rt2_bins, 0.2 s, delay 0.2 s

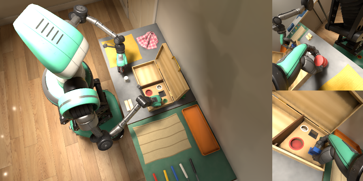R 468 -220 51, 0 9 -100, 100 -1 0, 28, tips 15 25 124, 24 68 125, 7 68 125, -10 40 62, -22 39 56. L 329 107 73, 1 0 -100, 26 96 0, 37, tips 15 -20 124, 24 -72 126, 6 -72 125, -10 -42 56, -22 -42 51. Base. Camera 210 -546 1230, 13 35 -93, 94 -34 0

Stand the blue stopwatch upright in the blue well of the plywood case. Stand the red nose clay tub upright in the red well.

0 128 128 130 128 128 128 181 128 128 128 128 128 128 128 128 128 128 128 129 128 128 129 133 123 135 128 128 134 195 128 128 128 128 128 128 128 128 128 128 128 128 128 128 128 128 128 128
